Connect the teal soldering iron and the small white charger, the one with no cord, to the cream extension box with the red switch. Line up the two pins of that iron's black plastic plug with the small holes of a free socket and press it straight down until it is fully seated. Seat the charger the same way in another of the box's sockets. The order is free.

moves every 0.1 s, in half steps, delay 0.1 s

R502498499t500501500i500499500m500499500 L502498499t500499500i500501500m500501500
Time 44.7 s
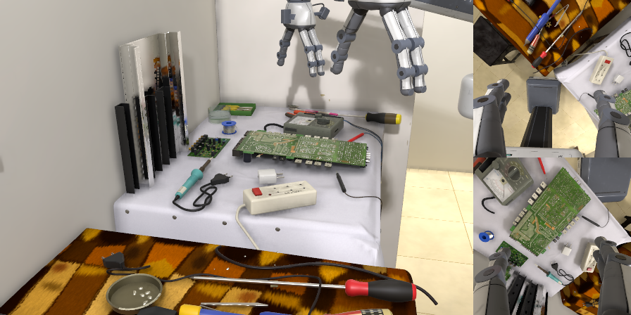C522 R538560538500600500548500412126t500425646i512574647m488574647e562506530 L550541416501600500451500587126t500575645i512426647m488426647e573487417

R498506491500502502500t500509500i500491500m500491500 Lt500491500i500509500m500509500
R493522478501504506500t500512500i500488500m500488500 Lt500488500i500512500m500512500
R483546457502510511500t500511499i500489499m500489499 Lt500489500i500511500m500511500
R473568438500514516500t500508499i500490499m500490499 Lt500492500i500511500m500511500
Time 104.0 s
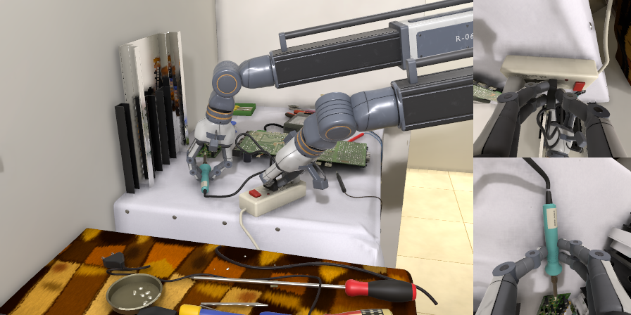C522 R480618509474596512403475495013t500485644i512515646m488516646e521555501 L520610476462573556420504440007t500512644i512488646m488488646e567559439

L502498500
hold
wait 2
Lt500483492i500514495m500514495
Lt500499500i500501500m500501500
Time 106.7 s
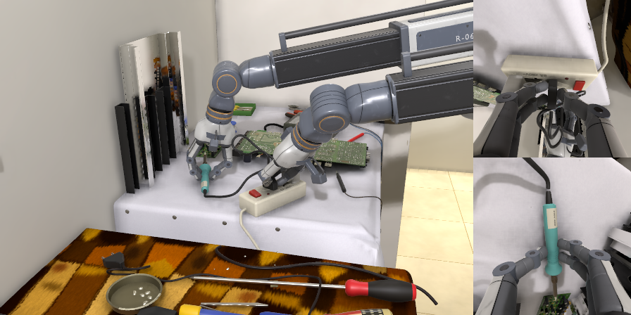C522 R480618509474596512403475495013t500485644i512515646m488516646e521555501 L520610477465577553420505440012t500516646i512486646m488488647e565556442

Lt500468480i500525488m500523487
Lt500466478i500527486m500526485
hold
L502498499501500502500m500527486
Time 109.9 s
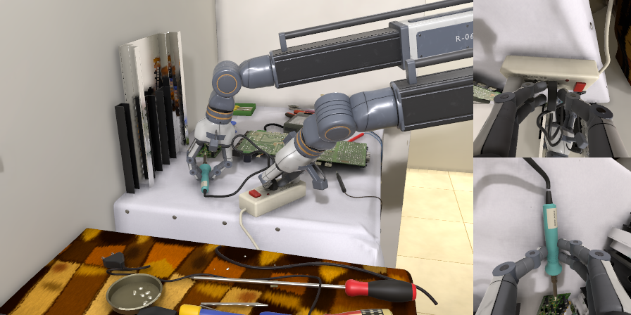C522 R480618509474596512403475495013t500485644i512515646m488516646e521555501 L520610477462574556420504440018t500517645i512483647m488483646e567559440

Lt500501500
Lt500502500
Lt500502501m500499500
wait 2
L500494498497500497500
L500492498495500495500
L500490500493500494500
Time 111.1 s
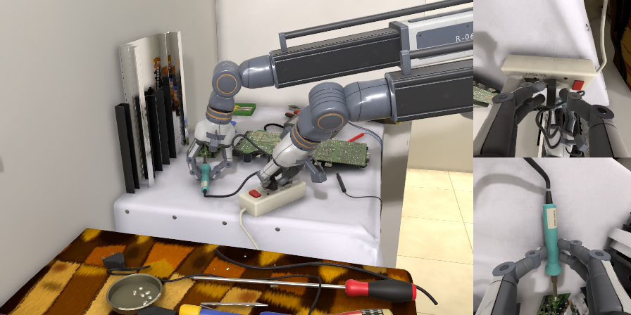C522 R480618509474596512403475495013t500485644i512515646m488516646e521555501 L519609476465578551420505440021t500520646i512482647m488482647e565556442

Ri500490497m500488495 Lt500495500i500504500m500504500
Lt500494500i500505500m500505500
Lt500494500i500505500m500505500
Lt500494500i500505500m500505500
Lt500499500i500501500m500501500
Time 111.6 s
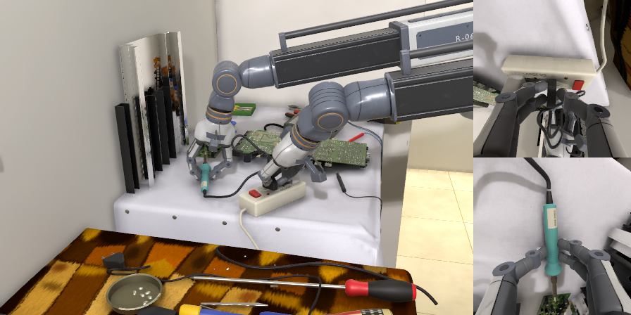C522 R480618509474596512403475495013t500485644i512515646m488516646e521555501 L520609476465578551420505440011t500514646i512485647m488486647e565556442

Lt500486494i500511496m500510496
Lt500474485i500521490m500520490
Lt500466477i500528485m500527485
hold
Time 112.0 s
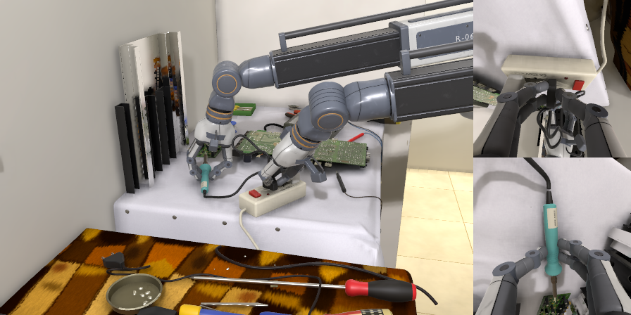C522 R480618509474596512403475495013t500485644i512515646m488516646e521555501 L519609476465578551420505440008t500512645i512487647m488487646e565556442

L504498499503500503500m500527486
L504498499507500506500t500468479i500528485
L505500497507500506500
Rt500512495i500491497m500489496 L505500497507500506500
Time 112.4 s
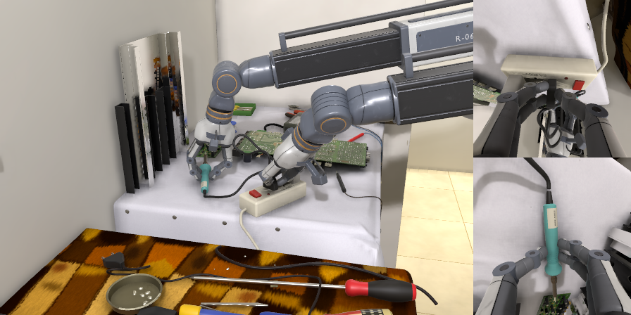C522 R480618509474596512403475495013t500485644i512515646m488516646e521555501 L520610476463576554420504440007t500511645i512487646m488487646e566557440

hold
L502498499
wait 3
Rm500490496 L502500500
L502504500
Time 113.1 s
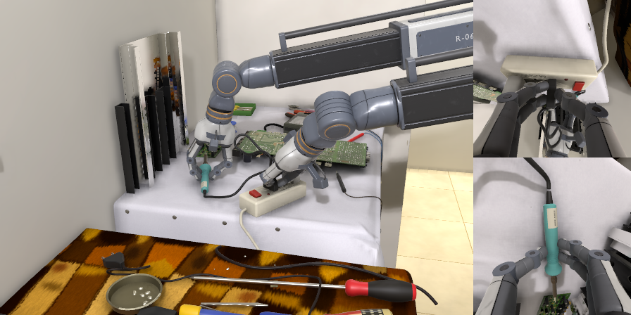C522 R480618509474596512403475495013t500485644i512515646m488516646e521555501 L520610476462574556420504440007t500511645i512487646m488487646e567558439

L500508502
L499514504
L499518504
L499522506
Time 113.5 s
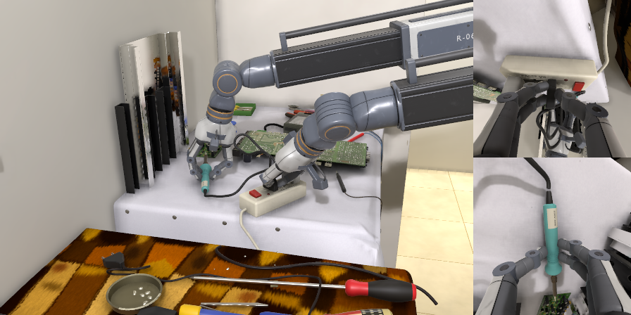C522 R480618509474596512403475495013t500485644i512515646m488516646e521555501 L520610476462574556420504440007t500511644i512487646m488487646e567559439

L499524506
L498526508
hold
hold
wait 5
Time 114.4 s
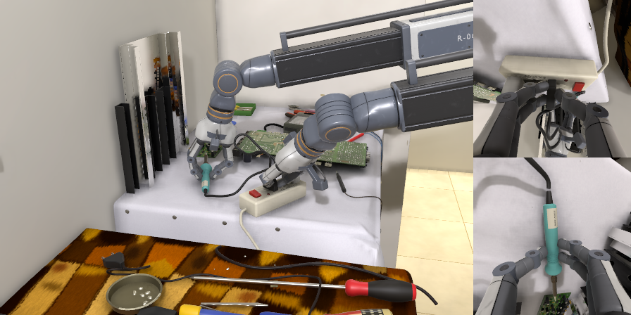C522 R480617509474596512403475495013t500485644i512515646m488516646e521555501 L520610476461573556420504440007t500511644i512487646m488487646e567559439

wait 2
L499518504
L501510502
L502504500
L502500500
L502496500
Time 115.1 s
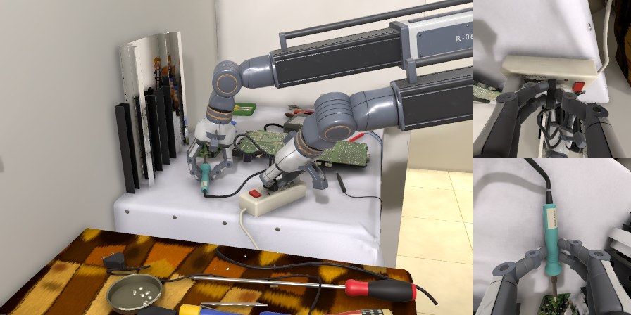C522 R480618509474596512403475495013t500485644i512515646m488516646e521555501 L520610476462574556420505440007t500511644i512487646m488487646e567559439

L502494500
L502492500
L502492499
hold
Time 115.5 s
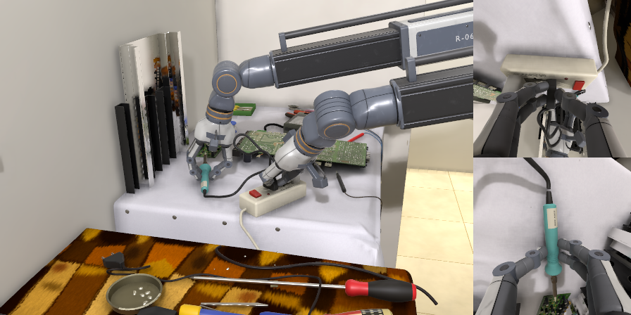C522 R480618509474596512403475495013t500485644i512515646m488516646e521555501 L520609476462574556420504440007t500511644i512487646m488487646e567558439

hold
hold
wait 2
L502486500
L502474500
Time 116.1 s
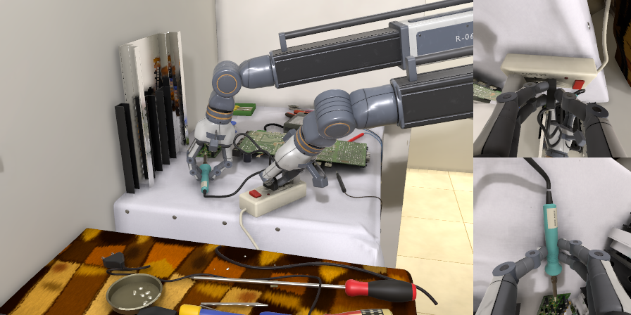C522 R480618509474596512403475495013t500485644i512515646m488516646e521555501 L520609476462574556420504440007t500511644i512487646m488487646e567558439

L504470499
L504470499
L505460495
L508450492
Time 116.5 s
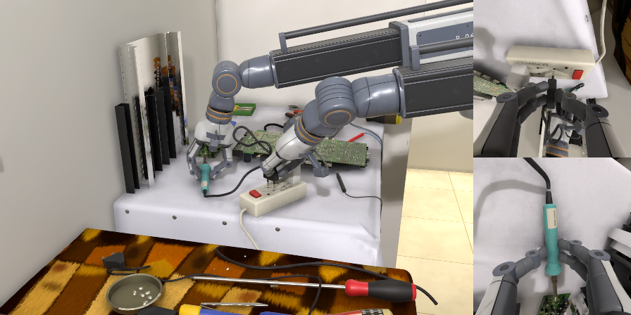C522 R480618509474596512403475495013t500485644i512515646m488516646e521555501 L520603476462574556420504440007t500511644i512487646m488487646e567553439

L514444485
L517440479
L520438474
L523442473
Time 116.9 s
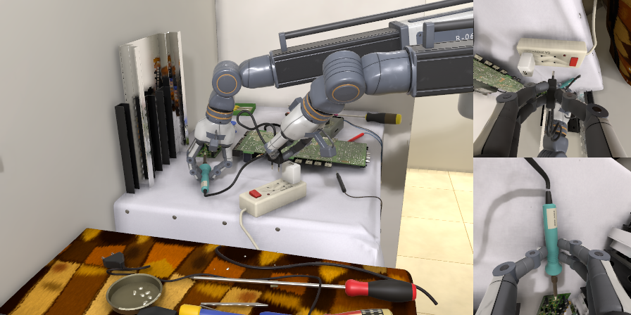C522 R480618509474596512403475495013t500485644i512515646m488516646e521555501 L523590472462574555420504440007t500511644i512487646m488487646e571541436

L520456476
L514470483
hold
L503494497
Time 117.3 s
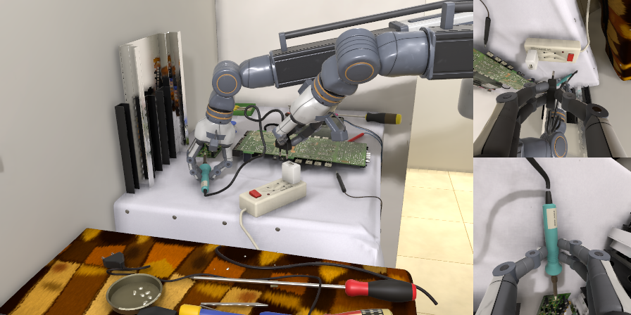C522 R480618509474596512403475495013t500485644i512515646m488516646e521555501 L526583468462574555420504440007t500511644i512487646m488487646e574536433

hold
hold
hold
L496512509
L489528520501502502500
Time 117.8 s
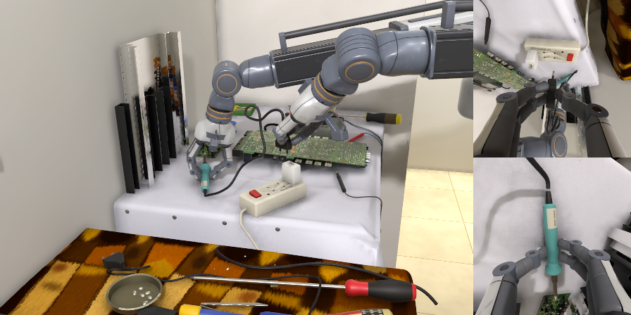C522 R480618509474596512403475495013t500485644i512515646m488516646e521555501 L525583468462574555420504440007t500511644i512487646m488487646e573537433

L483544527503502503500
L481554526505502503500
L484558523505502505500
L490556516
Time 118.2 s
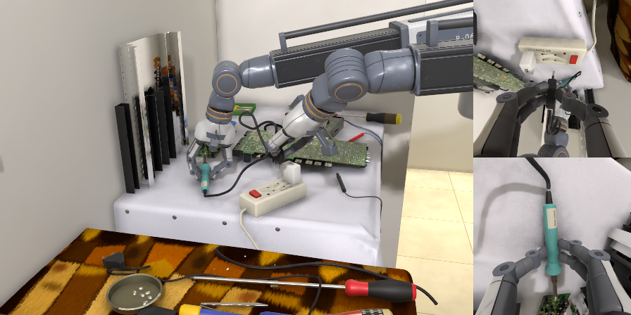C522 R480618509474596512403475495013t500485644i512515646m488516646e521555501 L522593473462572558419505441007t500511644i512487646m488487646e570545436

L496542509503500503500
L499526504
L502510500
hold
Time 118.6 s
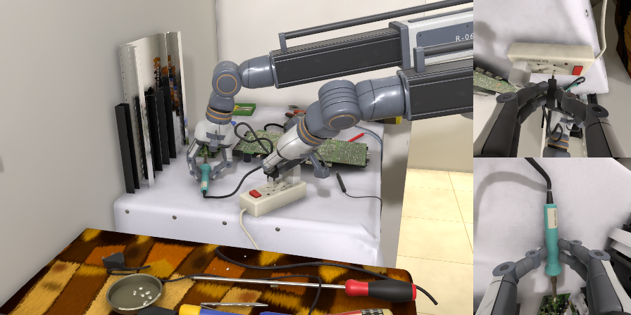C522 R480618509475596512403475495013t500485644i512516646m488516645e521555501 L520603476461570559419504442007t500511644i512487646m488487646e568555437

hold
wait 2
Ri500490496m500491497 L502502499500504500500
L500506498500506500500
L500506498
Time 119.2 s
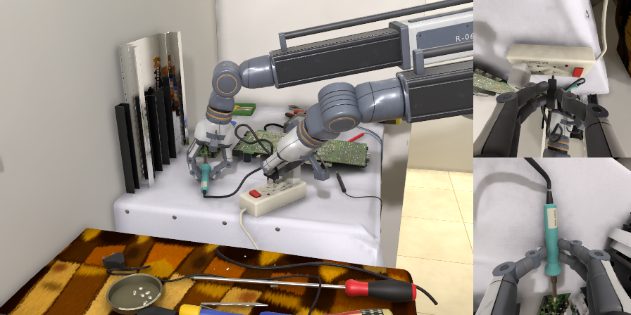C522 R480618509474596512403475495013t500485644i512515646m488516646e521555501 L520603476462570560418504443007t500511644i512487646m488487646e568555437

L502504499
L502506500
L502506500
L502508499
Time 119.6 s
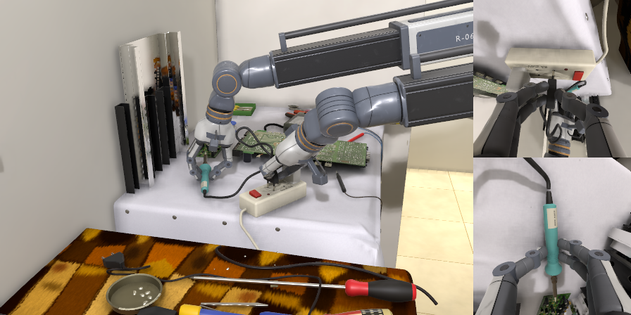C522 R480618509474596512403475495013t500485644i512515646m488516646e521555501 L520605476463570560417504444007t500511644i512487646m488487646e567556436

L502510499
L502510499
L502508500
L502506500
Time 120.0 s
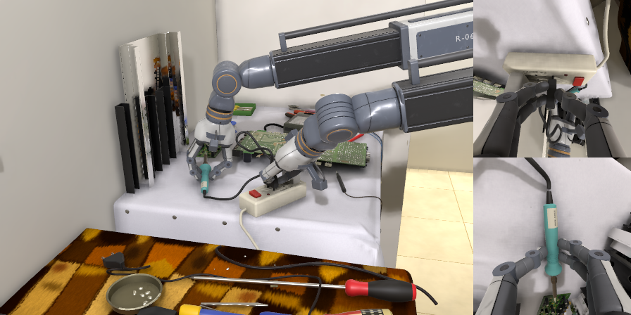C522 R480618509474596512403475495013t500485644i512515646m488516646e521555501 L520608476463570560417504444007t500511644i512487646m488487646e567559436

hold
L502500499
hold
hold
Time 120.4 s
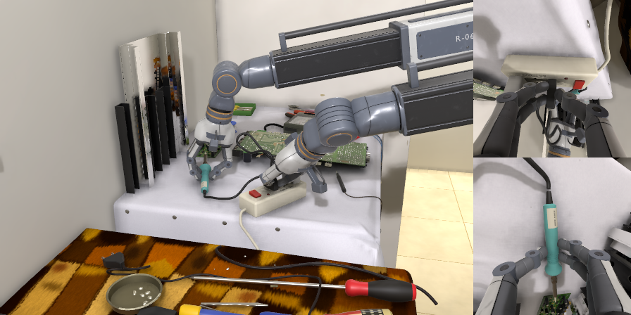C522 R480618509474596512403475495013t500485644i512515646m488516646e521555501 L520610476463570560417504444007t500511644i512487646m488487646e567560436

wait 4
L502498500
L502500500
hold
L502500499
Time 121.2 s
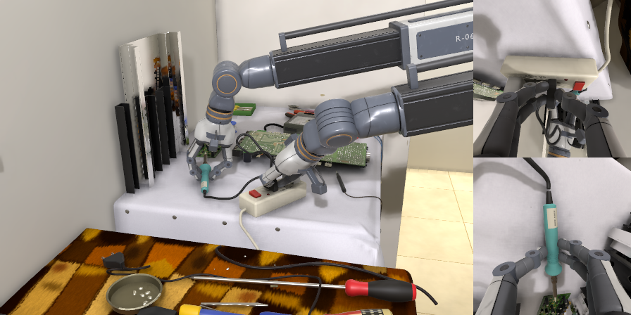C522 R480618509474596512403475495013t500485644i512515646m488516646e521555501 L520610476462570560417504444007t500511644i512487646m488487646e567560437

hold
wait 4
L502502500
L501506502
L501508502
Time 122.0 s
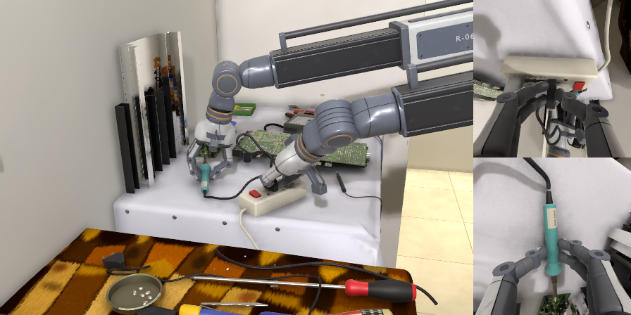C522 R480618509474596512403475495013t500485644i512515646m488516646e521555501 L520610476462570560418504444007t500511644i512487646m488487646e567560436

L501508502
L501510502
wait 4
L502504500
L502500500
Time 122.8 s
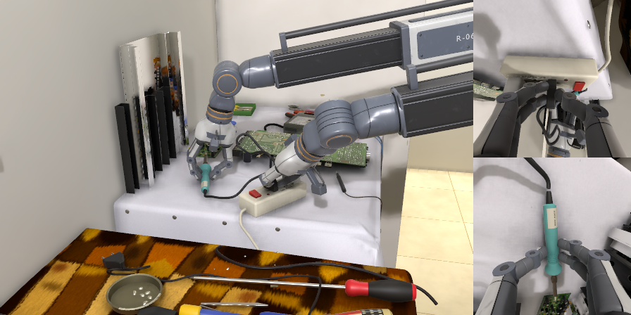C522 R480618509474596512403475495013t500485644i512515646m488516646e521555501 L520610476462570560418504444007t500511644i512487646m488487646e567561437

L502498500
L502496500
L502494500
hold
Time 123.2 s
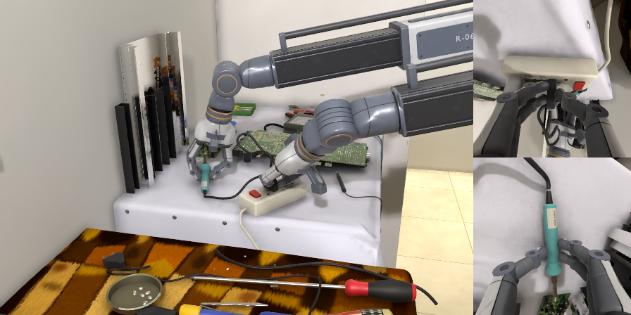C522 R480618509474596512403475495013t500485644i512515646m488516646e521555501 L520610476463570560417504444007t500511644i512487646m488487646e567560437

L502494500
L502494499
L502494499
hold
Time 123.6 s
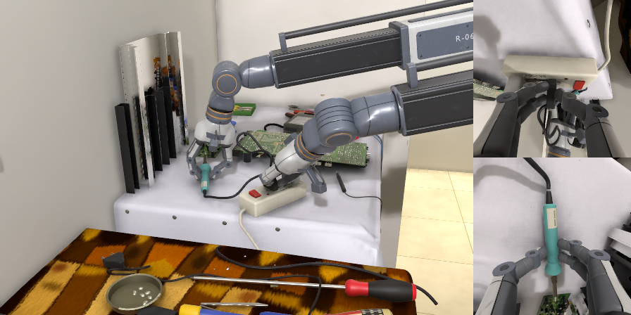C522 R480618509474596512403475495013t500485644i512515646m488516646e521555501 L520609476463570560417504444007t500511644i512487646m488487646e567560437

hold
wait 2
L502500500
L502504500
L501508502
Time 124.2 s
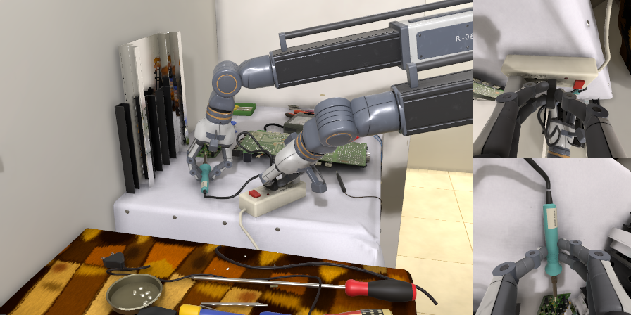C522 R480618509474596512403475495013t500485644i512515646m488516646e521555501 L520610476463570560417504444007t500511644i512487646m488487646e567560437

L501510502
L501514504
L501520506
L501522506
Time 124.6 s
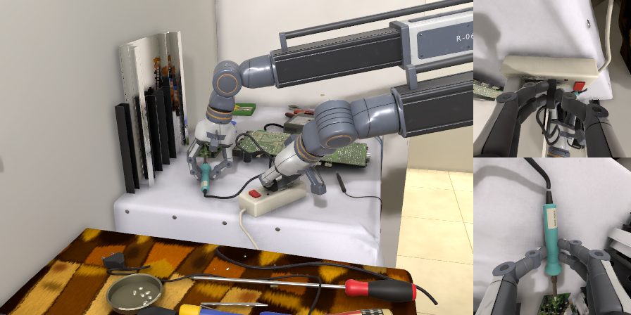C522 R480618509474596512403475495013t500485644i512515646m488516646e521555501 L520610476462570561418504443007t500511644i512487646m488487646e567561437

L499524506
hold
L501524506
hold
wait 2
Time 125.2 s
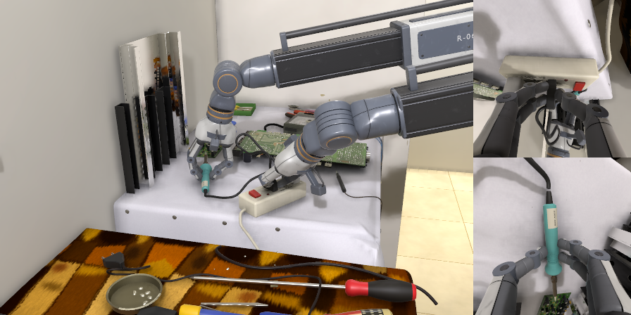C522 R480618509474596512403475495013t500485644i512515646m488516646e521555501 L519610476462570561418504443007t500511644i512487645m488487646e566561437

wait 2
L501518504
L501512502
L502506500
L504500499
L504498499
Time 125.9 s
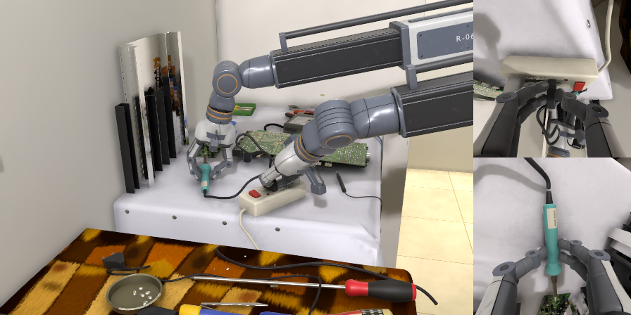C522 R480618509474596512403475495013t500485644i512515646m488516646e521555501 L520610476462570560418504444007t500511644i512487646m488487646e567561437

hold
L502496499
hold
L502494499
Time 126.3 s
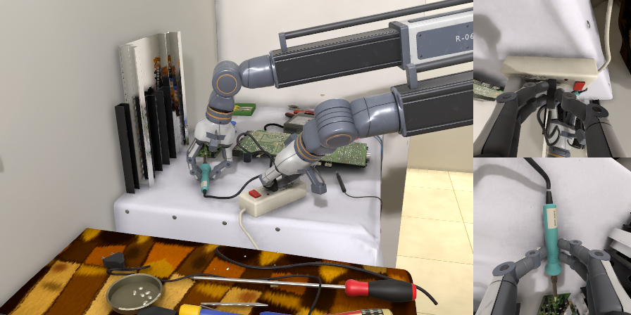C522 R480618509474596512403475495013t500485644i512515646m488516646e521555501 L520610476463570560417504444007t500511644i512487646m488487646e567560437

hold
L502494500
Ri500489495
hold
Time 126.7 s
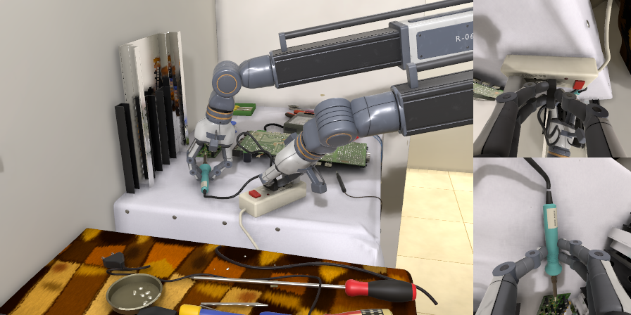C522 R480618509474596512403475495013t500485644i512515646m488516646e521555501 L520610476463570560417504444007t500511644i512487646m488487646e567560437

hold
hold
Rt500513494i500488495m500490496 L504488499
Rt500514494 L504476499
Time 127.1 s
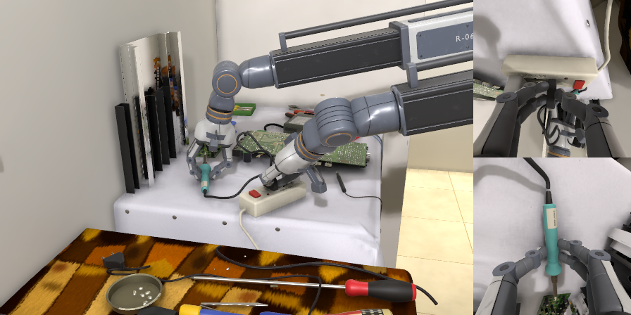C522 R480618509474596512403475495013t500485644i512515646m488516646e521555501 L520609476463570560417504444007t500511644i512487646m488487646e567559437

Rm500489496 L502468499
L502462499
L502456499
L502450500
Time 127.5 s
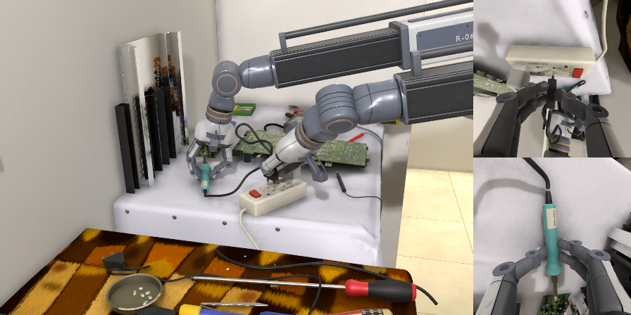C522 R480618509474596512403475495013t500485644i512515646m488516646e521555501 L520603476463570560417504444007t500511644i512487646m488487646e567555436

L502450500
L502454500
L502470499
L502488499
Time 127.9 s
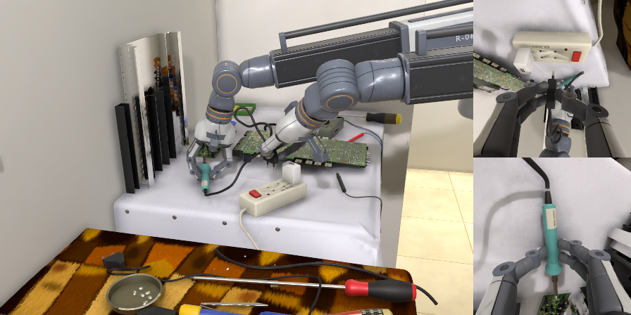C522 R480618509474596512403475495013t500485644i512515645m488516646e521555501 L520593476463570560418504444007t500511644i512487646m488487646e567547437

L502510499
L502526500
L502536500
L502540499
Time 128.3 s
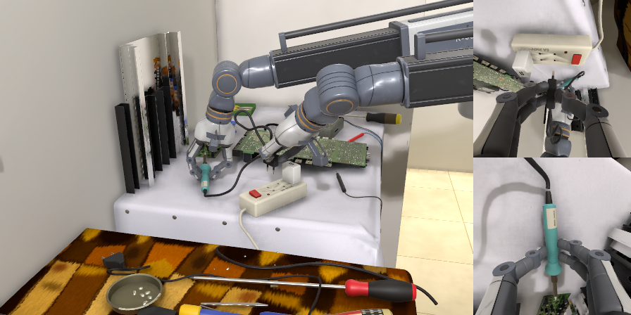C522 R480618509474596512403475495013t500485644i512515645m488516646e521555501 L520598476463570560417504444007t500511644i512487646m488487646e567550437

L502534499
L502524499
L502516500
L502510500
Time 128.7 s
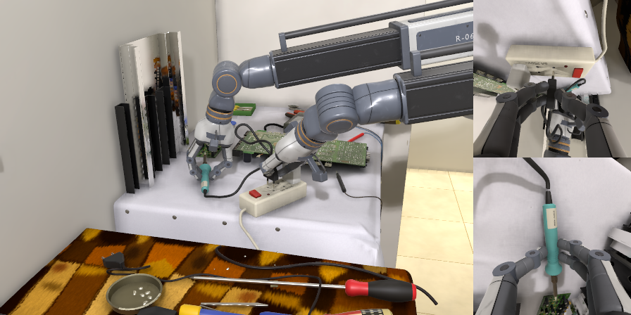C522 R480618509474596512403475495013t500485644i512515645m488516646e521555501 L520604476463570560417504444007t500511644i512487646m488487646e567555436

L502508500
L502510499
L502512499
L502512499
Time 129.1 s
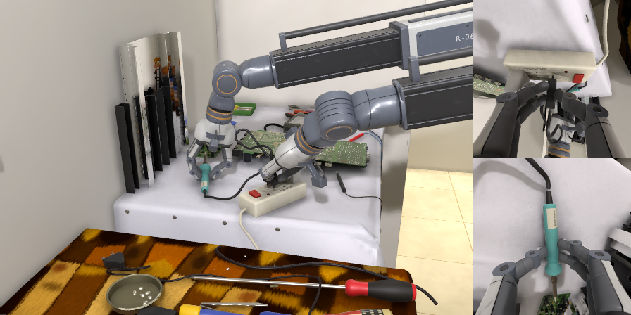C522 R480618509474596512403475495013t500485644i512515646m488516646e521555501 L520607476463570560417504444007t500511644i512487646m488487646e567557436

L502510500
L502506500
L502502500
L502502499
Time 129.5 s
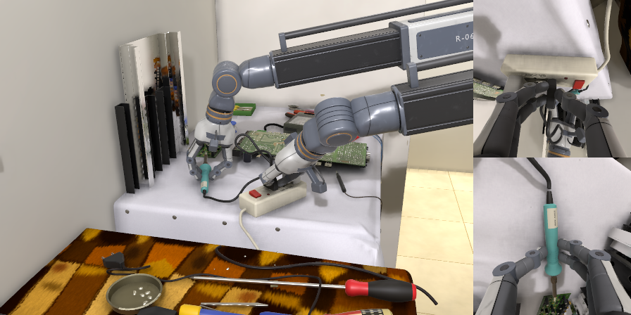C522 R480618509474596512403475495013t500485644i512515646m488516646e521555501 L520610476463570560417504444007t500511644i512487646m488487646e567560437

L502502500
L502502500
L502502500
L502504500
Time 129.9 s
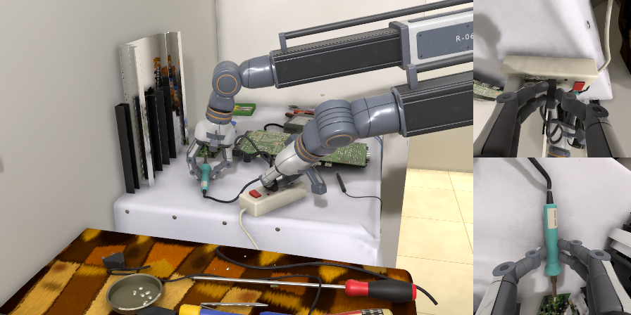C522 R480618509474596512403475495013t500485644i512515646m488516646e521555501 L520610476462570560417504444007t500511644i512487646m488487646e567560437

hold
L502504500
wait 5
L502502500
L502500499i500527487
Lt500476487i500520491m500520491
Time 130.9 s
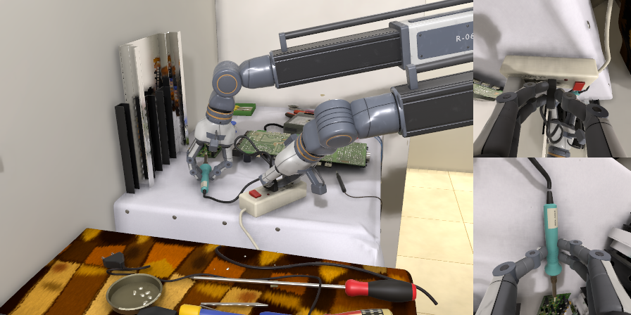C522 R480618509474596512403475495013t500485644i512515646m488516646e521555501 L520610476463570560417504444007t500511644i512487646m488487646e567561437

L502500500t500494496i500506497m500506497
Lt500507501i500496500m500496500
Lt500508501i500495501m500494500
L502498499t500508501i500495501m500494500
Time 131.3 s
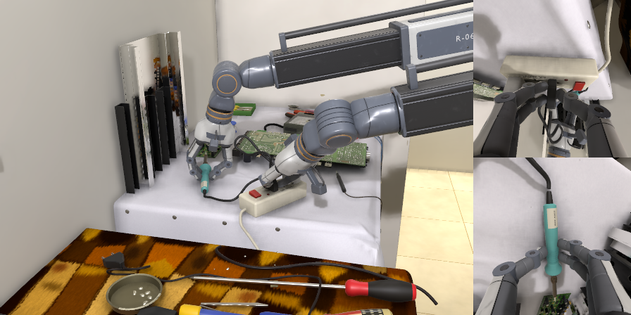C522 R480618509474596512403475495013t500485644i512515646m488516646e521555501 L520610476463570560417504444013t500515644i512485646m488485646e567561437

Lt500504501m500496501
Lt500501500i500499500m500499500
Lt500499500
Lm500501500
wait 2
L508488492498500501500t500501500
